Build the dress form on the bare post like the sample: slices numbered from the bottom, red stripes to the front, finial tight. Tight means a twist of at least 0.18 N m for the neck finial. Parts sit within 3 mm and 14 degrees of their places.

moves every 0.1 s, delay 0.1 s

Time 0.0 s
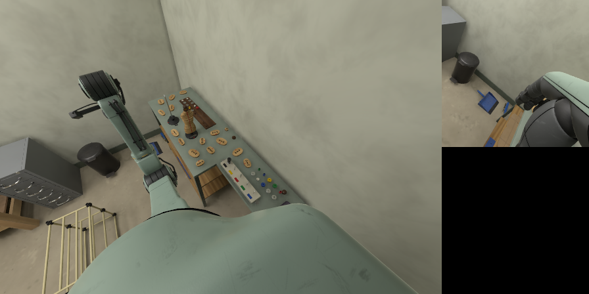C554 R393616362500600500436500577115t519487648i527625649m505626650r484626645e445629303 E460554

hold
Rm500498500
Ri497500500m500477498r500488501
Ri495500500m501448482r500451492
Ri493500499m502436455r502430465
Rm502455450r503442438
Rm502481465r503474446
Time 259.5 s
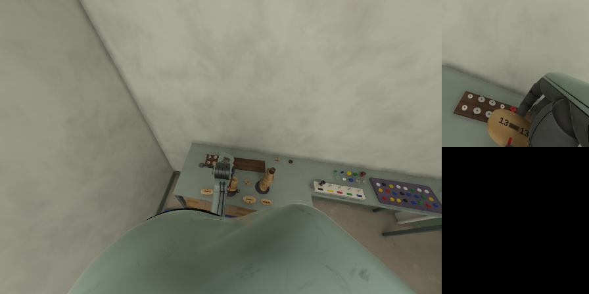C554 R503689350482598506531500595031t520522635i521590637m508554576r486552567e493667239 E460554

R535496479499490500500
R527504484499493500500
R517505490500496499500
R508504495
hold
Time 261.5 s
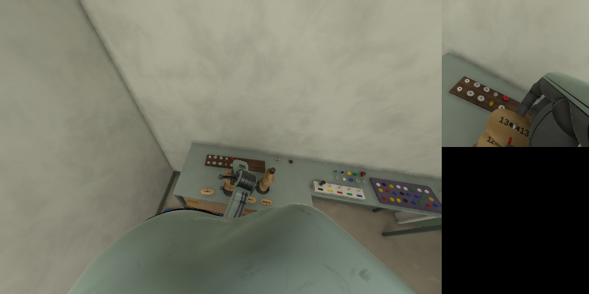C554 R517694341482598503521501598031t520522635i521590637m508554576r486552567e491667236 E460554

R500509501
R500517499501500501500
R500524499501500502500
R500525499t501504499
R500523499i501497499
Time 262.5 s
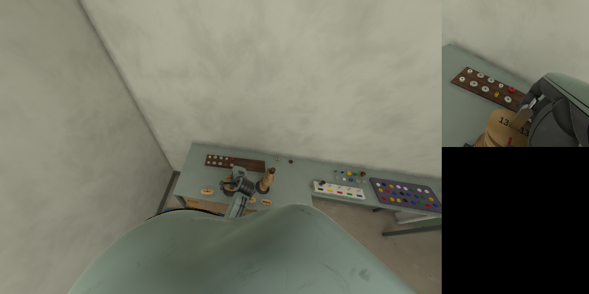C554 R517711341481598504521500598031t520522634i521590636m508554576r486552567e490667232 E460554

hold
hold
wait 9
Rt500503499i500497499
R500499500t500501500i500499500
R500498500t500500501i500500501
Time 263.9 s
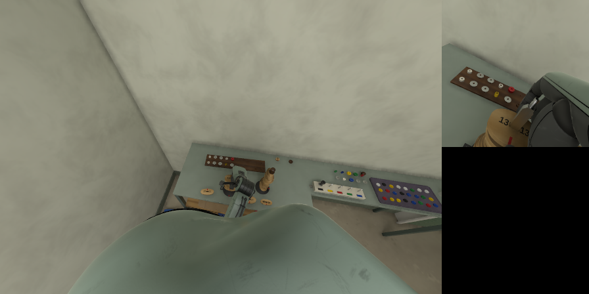C554 R517711341481598504521500598031t520522634i521591636m508554576r486552567e489667232 E460554

R501497500t500499502i500501502
R503492499t499499503i499501503
R507488498t499499503i500501503
R516491497t499496506i499504506m500499503r500499502
R526500496t500495507i499505506m500499507r500499506
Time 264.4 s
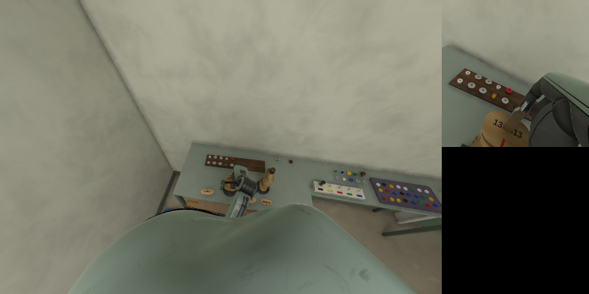C554 R521707341481598504521500598036t519519639i521594642m508554576r486551568e490667234 E460554

R530517491m500500507r500499506
R531532485499499499500t501498502i500502501m500500507r500499507
R527541479500498499500m500500507r500499506
R522544476500497499500t500499500m500499506r500498505
R521546475500496499500r500499503
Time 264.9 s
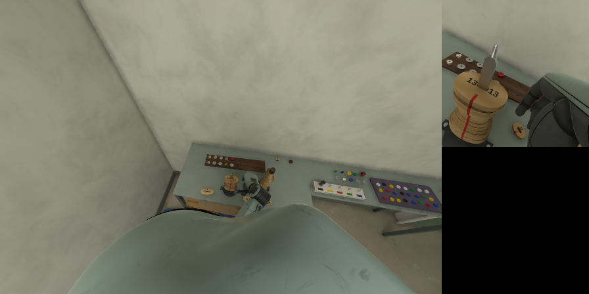C554 R536724332481598503518500598041t520515644i520598645m508553588r487549578e489667235 E460554

R523545477500496499500
R524541480499496499500r500500501
R522537483499496499500
R517527488500497499500
R511517493500498499500
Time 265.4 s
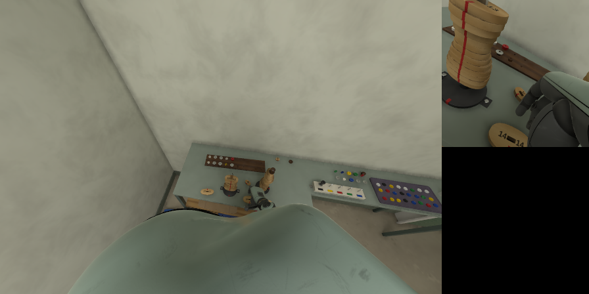C554 R548745322481598502510500599042t519514644i520598645m508552589r487548580e494667240 E460554

R505508496
hold
hold
hold
R500504504t501503493i500497494
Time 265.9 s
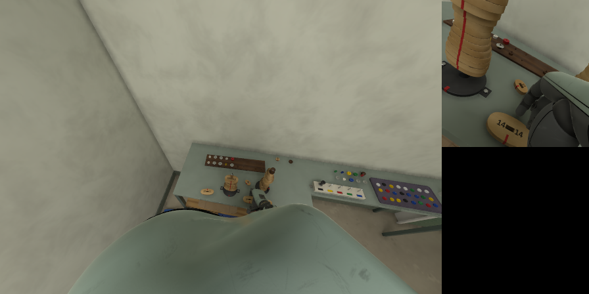C554 R549747321481598502510500600042t519514644i520598645m508552589r487548580e495667241 E460554

R501509508t501505495i500498499
R501512509t500505499i500496500m500500498r500500498
R500513507t500501497i500499496m500500501r500500501
R501512503t500500499i500499499m500500501r500500501
R501510500t500502499i500498500m500500498r500500498
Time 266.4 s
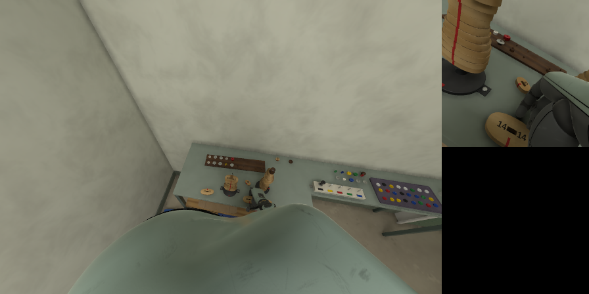C554 R550753324481598502509500600035t520519638i520594640m508552590r487548580e499667244 E460554

R501506500t500499497i500500496m500501500r500500499
Rt499501500i500499499
Rt499504500i500497499m500500498r500500498
Rt499500499i500501498m500500501r500500501
hold
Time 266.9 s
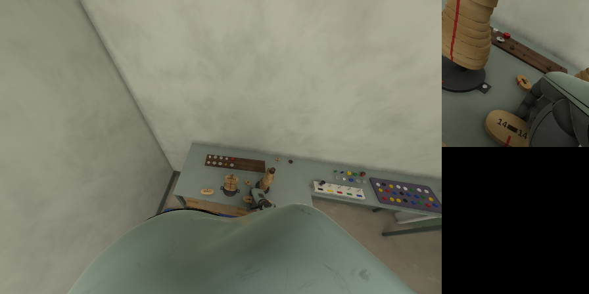C554 R550754325481598501510501600034t521519637i520592639m508553588r487548578e500667245 E460554

R499506500m500500502
R499507500t499500499
R499508500
R499508501
R499508501t498500500i500500501
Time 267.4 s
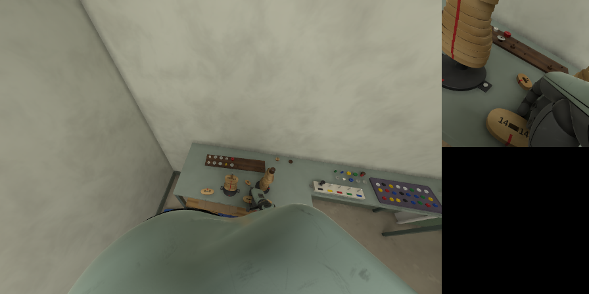C554 R550755325482598501510500600036t522518634i521594636m508553590r487548579e500667246 E460554

R499509501500500500500
R498508500t497501501
hold
R498507499i499502502
R499506500
R499505500t496501501
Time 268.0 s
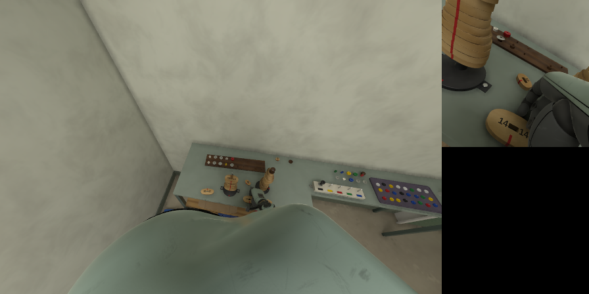C554 R550755325482598502510500599035t521519634i521593636m508553590r487548579e500667245 E460554

R499503500t496500502i499502502
R499500500
R499498500
R499497500t498499502
R500495500t500499501i500501500
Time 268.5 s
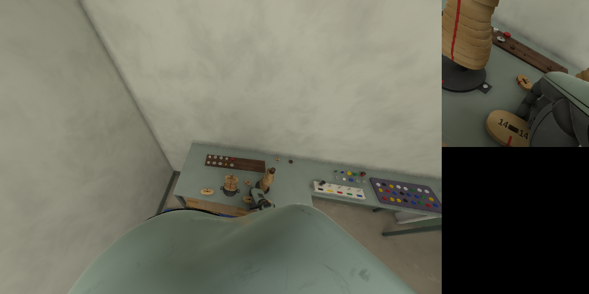C554 R550754324482598501510501600036t517519636i520595638m508553590r487548579e499667244 E460554

Rt502500500i500499499
Rt503500499
Rt502500499
hold
hold
hold
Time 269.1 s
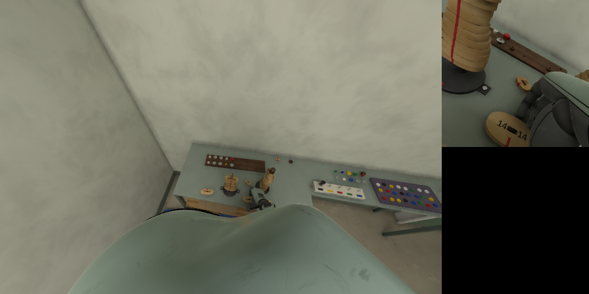C554 R550753325482598501510500600035t520519636i520594637m508553590r487548579e499667244 E460554

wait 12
R497491499t501502497i501498497
R494480498t500502500i500498500m500500499
R489469496500501500500t500501498i500499498m500499500
R483460495t500501500i500499500
R479453496500501500500t500503499i500496498m500500498r500500498
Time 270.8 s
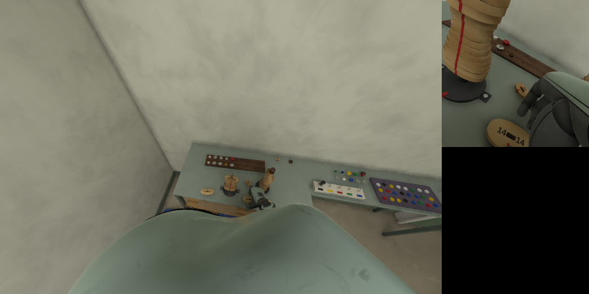C554 R546743323482598502511500599032t520521634i521592636m508552590r487548580e492667238 E460554

R478448497t501500500i500500499m500501500r500500501
R477446500t500502499i500498499m500500499r500500499
R477445503500501501500t501499498i500502499m500500501r500500501
R478444506
R478444510t500498499
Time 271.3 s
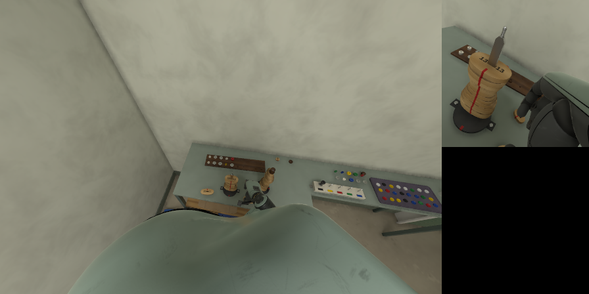C554 R534713323483598502513500599030t521522632i521590634m508552589r487548579e484666231 E460554

R478445514
R478448519
R477462528500502501500
R477478536500504501500
R481493533500504501500
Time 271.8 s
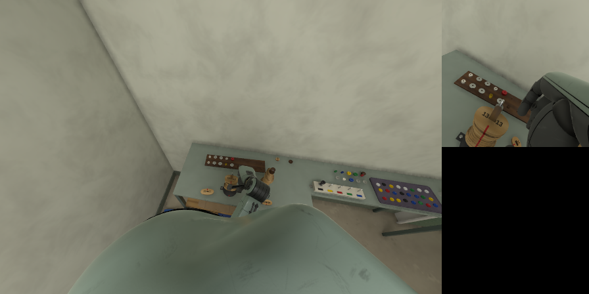C554 R522688334483598502515500599032t521520632i521592634m508552589r487548580e491667236 E460554

R488503523500503501500
R495505511
R499501503501501500500
hold
hold
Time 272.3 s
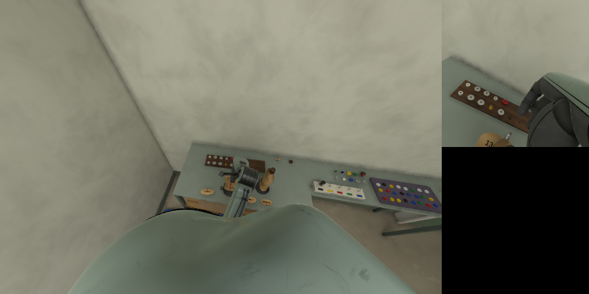C554 R517688342482598503519501598032t521520632i521592634m508552589r487548580e493667239 E460554

R506508497t500499502i500501502
R515516494t499495508i499505508
R525526489t499496508
R531534486t499498505i499503505
R532540483t498500501
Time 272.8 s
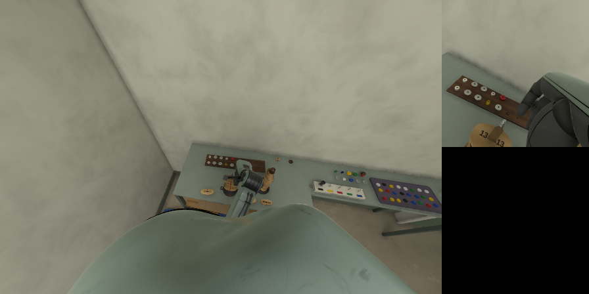C554 R525697339482598503519500598039t520516640i520597641m508552589r487548580e491667236 E460554

R531544482t499500500
R526549481500499499500t500499501
R521551481500497499500
R519552481500497499500
R519551482500496499500
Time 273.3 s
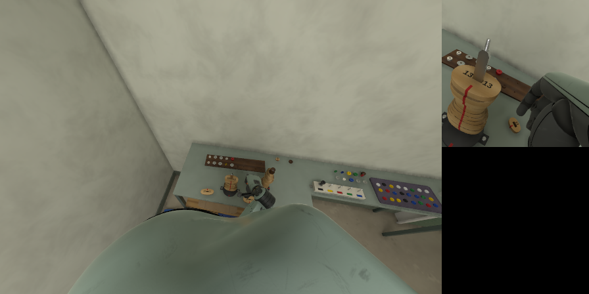C554 R540723329481598503516500599040t519516641i520597642m508553589r487548580e490667236 E460554

R519548484500496499500
R518544486500496499500
R513533490500497499500
R508520494500498499500
R504509497
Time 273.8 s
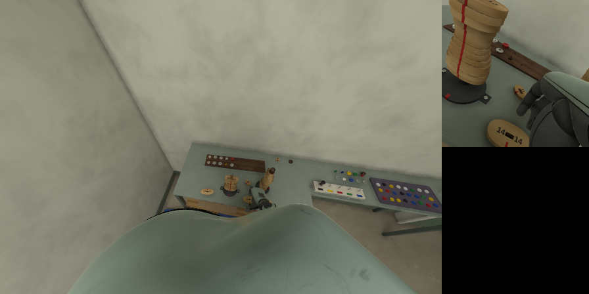C554 R549746321481598502509500600040t519515641i520597642m508552589r487548580e495667241 E460554

hold
R500500500
hold
R500501501t501502497i500498497
R500504504t501502499i500498500
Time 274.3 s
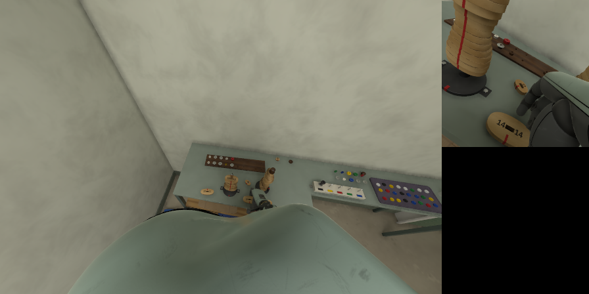C554 R549748321482598502509500600039t519516640i520596641m508552589r487548580e496667241 E460554

R500508507t500505499i500495499m500500498r500500498
R500511508t500501497i500499498m500500501r500500501
R501512506500501500500t500502499i500498499m500500499r500500499
R502512503t500503499i500497499m500500497r500501497
R501511501t500499500i500502500m500500501r500500501
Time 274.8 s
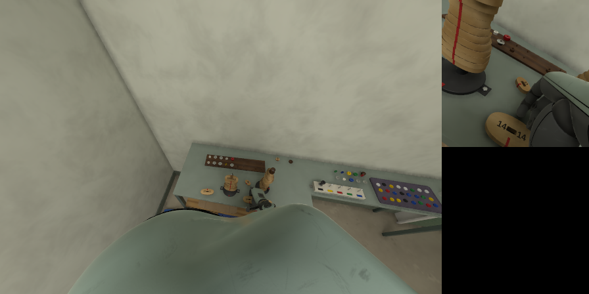C554 R550753324482598502509500600033t520520638i520592640m508553588r487549578e499667244 E460554

R500507500t500501499i500500499m500500501r500500501
Rt500504500i501497499m500500498r500500498
Rt500504500i501495499
R500503500500500500500m500500496r500500496
Rt499497499i499504499m500500504r500500504
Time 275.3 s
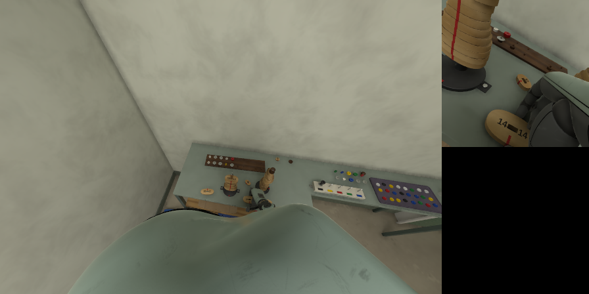C554 R550754324482598501510501600030t521521636i521588638m508553585r487549575e500667245 E460554

hold
Rt499496499i499505499m500500504r500500504
R500500500i500504500
R500498500i500503500
hold
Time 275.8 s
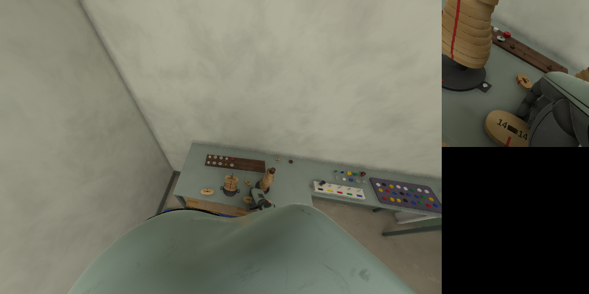C554 R550754324482598501510500600037t520517635i521595637m508552590r487549580e499667244 E460554

Rt500500501i500499500
R500501500t500501501
R500503500t500501500
R500503500
hold
Rt499501500
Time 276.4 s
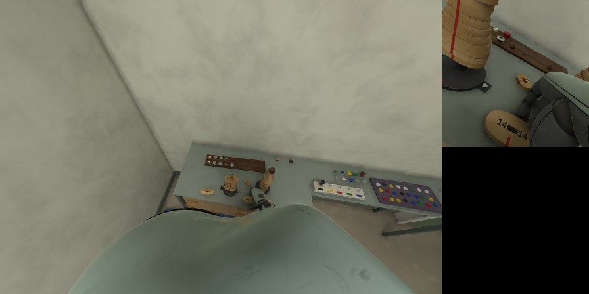C554 R550755325482598501510501600036t521518635i521594637m508552590r487549580e500667245 E460554

hold
Rt500502497i500499497
R499504500t501505493i501495493
R499506500t502508494i502492494
R499505500t501510497i501491497
R499503500t500499502i500501500
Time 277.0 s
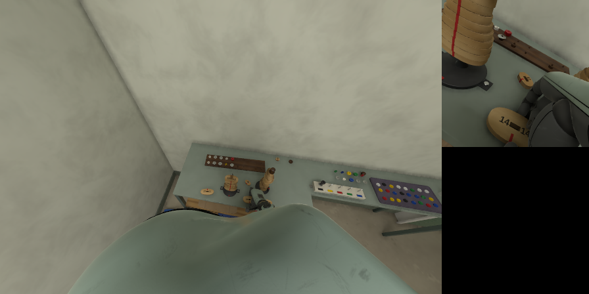C554 R550757324482598502510500600026t522524629i522587631m508552590r487549580e500667245 E460554

R499503500t499501502i500499500m500500497r500500497
Rt499502501i500497499m500499496r500500496
hold
R500503500t500506498i501493498m500500496r500500497
R500502500m500500496r500500497
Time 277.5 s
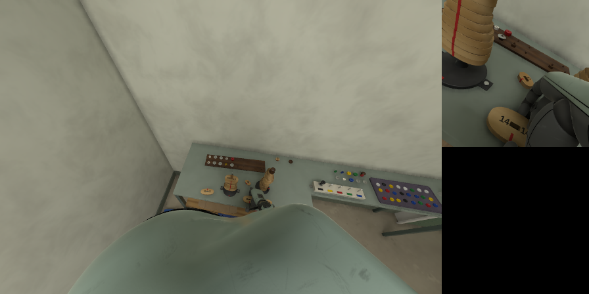C554 R550757325482598501510500600026t522524629i522587631m508552585r487549576e500667245 E460554

R499501500m500500496r500500497
R499498500m500500496r500501497
R500496500m500500496r500501497
R500495500m500500496r500501497
R500494500
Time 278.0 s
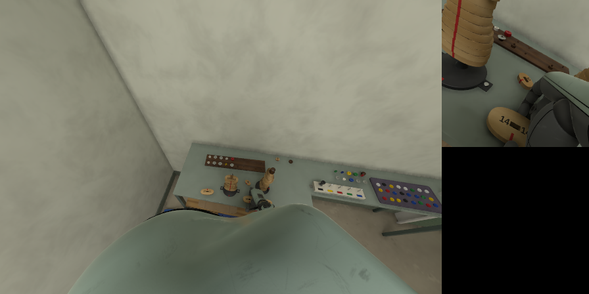C554 R550755325482598502510500600025t522525629i522587630m508552578r487550571e499667244 E460554

R500494500m500501498r500501497
R500495500
R500497500
Rm500501499r500501499
hold
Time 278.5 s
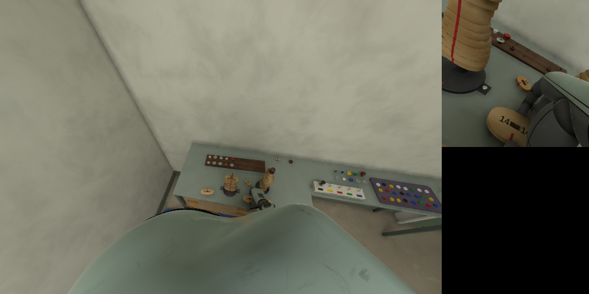C554 R550753325482598502510500600026t522525629i522587630m508554576r486552567e499667244 E460554

hold
R497491499
R494480498
R488468497500501500500
R483460497500502500500
R479453496500502500500
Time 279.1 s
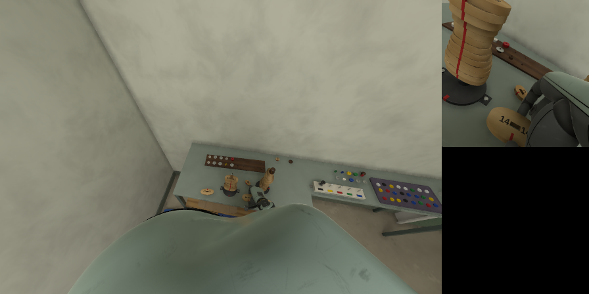C554 R545740323482598502511500599026t522525629i522587630m508554576r486552567e492667238 E460554

R477448497500502501500
R476446499500502501500
R477445502
R478444505
R479443508
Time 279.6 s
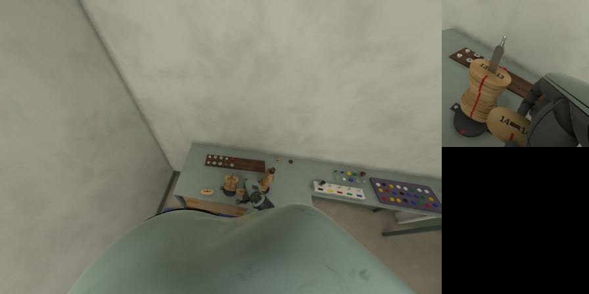C554 R533711324483599503514500599026t522525629i522587630m508554576r486552567e484666230 E460554

R479444513
R478448519
R477462529
R477479537500501501500
R482494533500502501500
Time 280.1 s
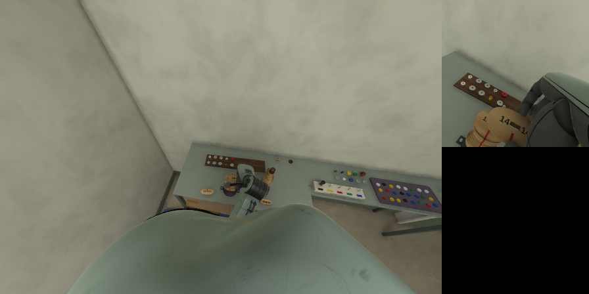C554 R520688336483598502515500599026t522525629i522587630m508554576r486552567e491667236 E460554

R489503523500502501500
R495504511
R499501503
hold
hold
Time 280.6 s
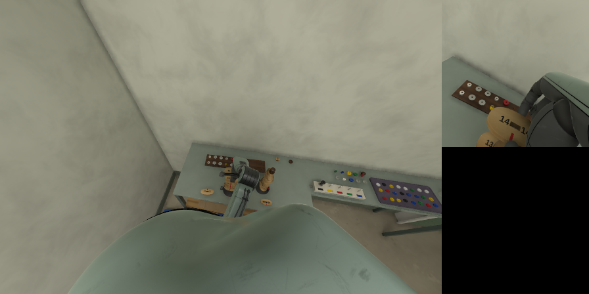C554 R517688342482598502517501599026t522525629i522587630m508554576r486552567e493667239 E460554

R499505501501501500500
R499508502
R499508501500501500500
R500506500
R500504499
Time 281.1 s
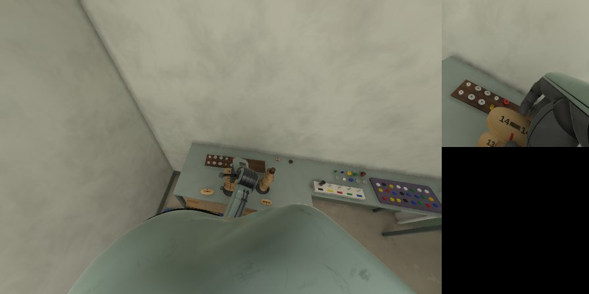C554 R517692343482598503518500598026t522525629i522587630m508554576r486552567e492667238 E460554

R500503498
R500506498
R501508498
R501508499
R501508500
